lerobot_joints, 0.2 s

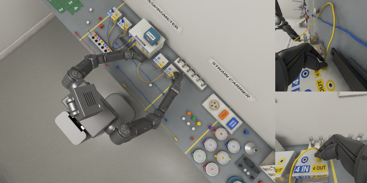R joints 35 20 -30 61 45 -33 43, 682 -159 137, 25 65 -72, 94 -35 1, 0, tips 18 30 106, 16 43 106, 6 38 53, -9 36 47, -18 35 43. L joints 30 26 -47 66 80 -26 -109, 605 133 54, 73 2 -68, 0 100 2, 0, tips 15 -28 105, 15 -42 105, 5 -38 53, -9 -35 47, -18 -35 43. Torso joints 859. Base. Camera 219 -192 1428, 9 10 -99, 73 -68 0
{"right_j1.pos": 35.4, "right_j2.pos": 20.3, "right_j3.pos": -29.8, "right_j4.pos": 61.1, "right_j5.pos": 44.6, "right_j6.pos": -32.6, "right_j7.pos": 42.7, "right_grip.pos": 0, "right_thumb_x.pos": 17.9, "right_thumb_y.pos": 30.4, "right_thumb_z.pos": 105.7, "right_index_x.pos": 15.6, "right_index_y.pos": 43.3, "right_index_z.pos": 105.7, "right_middle_x.pos": 5.6, "right_middle_y.pos": 37.8, "right_middle_z.pos": 53.0, "right_ring_x.pos": -8.8, "right_ring_y.pos": 35.9, "right_ring_z.pos": 47.1, "right_little_x.pos": -18.2, "right_little_y.pos": 34.9, "right_little_z.pos": 42.9, "left_j1.pos": 29.7, "left_j2.pos": 26.4, "left_j3.pos": -46.6, "left_j4.pos": 66.4, "left_j5.pos": 79.8, "left_j6.pos": -25.9, "left_j7.pos": -109.3, "left_grip.pos": 0, "left_thumb_x.pos": 15.3, "left_thumb_y.pos": -27.5, "left_thumb_z.pos": 105.2, "left_index_x.pos": 14.5, "left_index_y.pos": -42.1, "left_index_z.pos": 105.2, "left_middle_x.pos": 5.2, "left_middle_y.pos": -38.4, "left_middle_z.pos": 52.6, "left_ring_x.pos": -8.8, "left_ring_y.pos": -35.0, "left_ring_z.pos": 47.0, "left_little_x.pos": -18.2, "left_little_y.pos": -34.8, "left_little_z.pos": 42.8, "t1.pos": 859.1, "forward.pos": 0.0, "left.pos": 0.0, "turn_left.pos": 0.0}

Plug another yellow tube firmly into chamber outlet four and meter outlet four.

{"right_j1.pos": 35.6, "right_j2.pos": 19.9, "right_j3.pos": -30.1, "right_j4.pos": 59.7, "right_j5.pos": 44.7, "right_j6.pos": -32.3, "right_j7.pos": 42.2, "right_grip.pos": 0, "right_thumb_x.pos": 13.9, "right_thumb_y.pos": 43.9, "right_thumb_z.pos": 101.4, "right_index_x.pos": 16.0, "right_index_y.pos": 33.3, "right_index_z.pos": 102.3, "right_middle_x.pos": 5.6, "right_middle_y.pos": 37.8, "right_middle_z.pos": 52.9, "right_ring_x.pos": -9.0, "right_ring_y.pos": 36.1, "right_ring_z.pos": 46.8, "right_little_x.pos": -17.9, "right_little_y.pos": 34.9, "right_little_z.pos": 42.9, "left_j1.pos": 29.8, "left_j2.pos": 26.4, "left_j3.pos": -46.5, "left_j4.pos": 66.4, "left_j5.pos": 79.9, "left_j6.pos": -26.0, "left_j7.pos": -109.4, "left_grip.pos": 1, "left_thumb_x.pos": 13.7, "left_thumb_y.pos": -40.5, "left_thumb_z.pos": 101.2, "left_index_x.pos": 15.9, "left_index_y.pos": -33.1, "left_index_z.pos": 101.0, "left_middle_x.pos": 5.2, "left_middle_y.pos": -38.4, "left_middle_z.pos": 52.5, "left_ring_x.pos": -9.0, "left_ring_y.pos": -35.1, "left_ring_z.pos": 46.8, "left_little_x.pos": -17.8, "left_little_y.pos": -34.8, "left_little_z.pos": 42.8, "t1.pos": 858.4, "forward.pos": 0.0, "left.pos": 0.0, "turn_left.pos": 0.0}
